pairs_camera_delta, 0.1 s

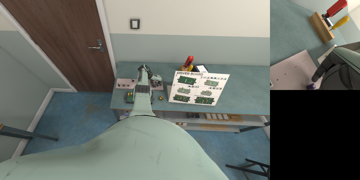R 207 -44 1052, 12 72 68, 97 -24 9, 9, tips 19 36 149, 21 77 151, 8 52 89, -13 48 79. Base. Camera 899, 0 -54 -84

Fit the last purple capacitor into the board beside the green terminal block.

position x=+0 y=+0 z=+0 grip=-1 thumb thumb_x=+0 thumb_y=+2 thumb_z=+0 index index_x=+0 index_y=-1 index_z=+0 middle middle_x=+0 middle_y=+0 middle_z=-1 ring ring_x=+0 ring_y=+0 ring_z=+0 | base forward=+0 left=+0 turn_left=+0.0
